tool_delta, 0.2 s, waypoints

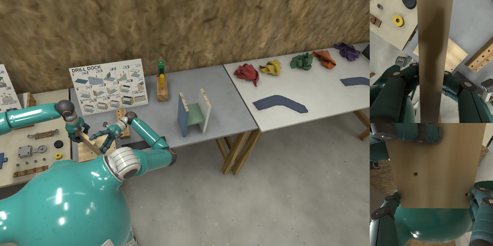R -373 1046 594, -63 -1 -78, 0 100 -2, 126, tips 0 -71 147, 12 80 142, -12 80 142. L -454 1051 646, 2 100 1, 63 -2 77, 9, tips 0 14 144, 12 -12 146, -12 -12 146. Base. Camera 1235, 5 81 58, 100 -7 0

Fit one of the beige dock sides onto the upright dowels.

R500500500500500499445t500525505i500481507m500479507 L500500500500500500491t500460471i500532481m500534480 B500500500
